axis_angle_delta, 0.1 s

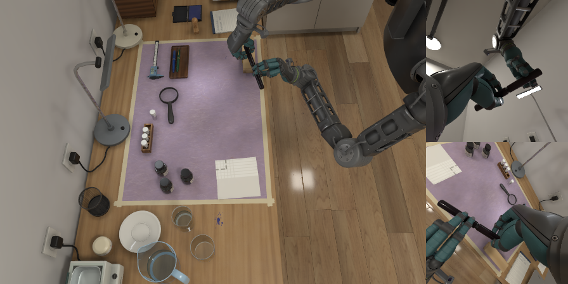R 560 -62 270, -41 -28 -87, 87 19 -46, 13, tips 14 33 124, 24 61 125, 6 61 125, -10 43 55. L 532 12 251, 97 22 -1, 3 -18 -98, 12, tips 15 -32 124, 24 -59 126, 6 -59 125, -10 -43 56. Base. Camera 624 814 1243, 6 -47 -88, -100 0 -7

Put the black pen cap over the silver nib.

right position: -0.1 0.0 0.0; gripper: 1.4; thumb: 0.0 -0.2 0.0; index: 0.0 0.1 0.0; middle: 0.0 0.2 0.0; ring: 0.0 0.0 0.0
left position: 0.0 0.0 0.0; rotation: 0.71 -0.04 -0.70 0.1; gripper: 0.0; thumb: 0.3 -1.5 -0.5; index: -0.1 0.8 -0.2; middle: 0.0 0.5 -0.2; ring: 0.0 0.0 0.0
base: 0.0 0.0 0.0
